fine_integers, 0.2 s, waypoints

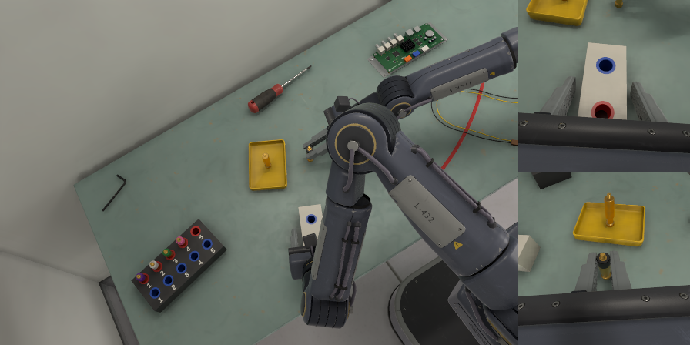R 549 274 49, 22 81 -54, 96 -26 0, 16. L 388 371 19, 70 -32 -63, -42 -91 0, 72. Camera 157 481 966, 41 -8 -91, -50 -86 -15
54853,27374,4853,-18631,-14251,-10136,1551,38822,37144,1944,26225,-5704,12429,7172

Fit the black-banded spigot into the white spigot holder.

54842,27360,4840,-18636,-14250,-10131,0,38796,37194,1953,26224,-5709,12439,3172
